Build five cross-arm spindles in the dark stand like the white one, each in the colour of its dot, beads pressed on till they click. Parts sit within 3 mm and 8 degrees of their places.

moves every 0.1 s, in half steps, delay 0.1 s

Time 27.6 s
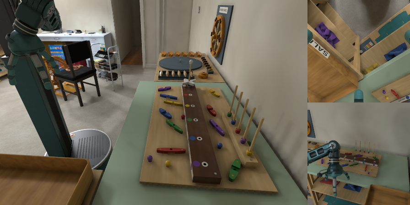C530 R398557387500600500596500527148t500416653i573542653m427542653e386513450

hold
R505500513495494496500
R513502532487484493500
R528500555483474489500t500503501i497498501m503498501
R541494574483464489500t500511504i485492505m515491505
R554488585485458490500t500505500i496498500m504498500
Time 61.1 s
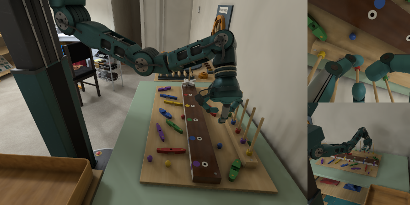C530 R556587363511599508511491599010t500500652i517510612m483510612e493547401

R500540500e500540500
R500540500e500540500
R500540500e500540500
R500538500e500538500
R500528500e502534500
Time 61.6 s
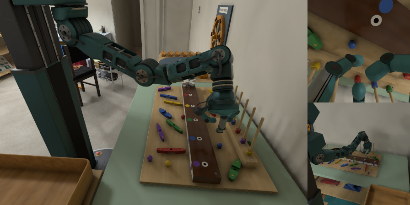C530 R556598363511599508511491599010t500500652i517510612m483510612e493557401

R498514500e502522500
Re502510500
hold
hold
hold
R500524500
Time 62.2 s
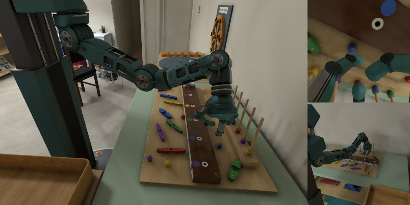C530 R556600363511599508511491599010t500500652i517510612m483510612e493562401

R500546502
R500550502
R500536502
R498528500
R498524500
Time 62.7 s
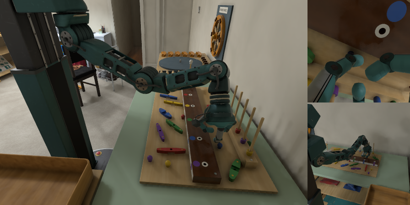C530 R556609364511599508511491599010t500500652i517510612m483510612e492566401

R500518500
R502512500
R505506495500502500500
R510502488
R515498483500502500500
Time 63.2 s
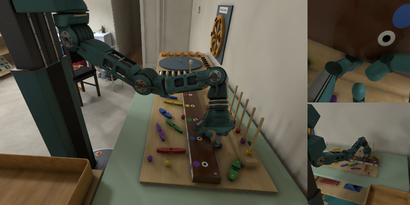C530 R556613363511599508511491599010t500500652i517510612m483510612e492567402

R515500483
R515498483500502500500
R511500483
hold
R500496500
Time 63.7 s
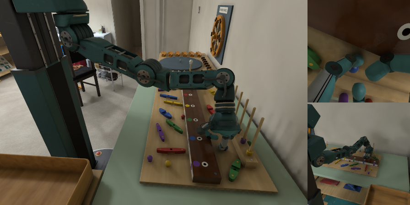C530 R560613359511599508513491599010t500500652i517510612m483510612e495556399

R499476504
R500454502
R502440500
R500442500
R498464500
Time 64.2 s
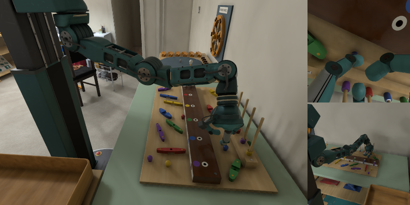C530 R560605359511599508513491599010t500500652i517510612m483510612e496554398

hold
R500500500
hold
hold
R485490489498496498500
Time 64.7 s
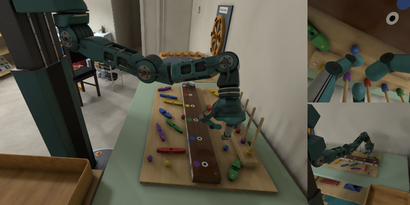C530 R560600359511599508512491599010t500500652i517510612m483510612e496553398

R470482475493490497500
R457486462487482495500
R454494454483474495500
R462498455481468498500
R479498457479466498500
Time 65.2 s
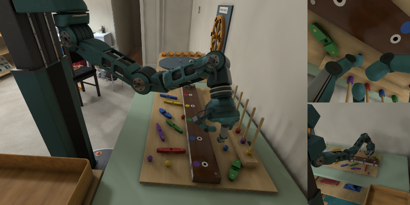C530 R552598352514599501500499600010t500500652i517510612m483510612e490566396

R495498458479466498500
R506500460482468500500
R518498459482468502500
R530500457482466502500
R544498454482466502500
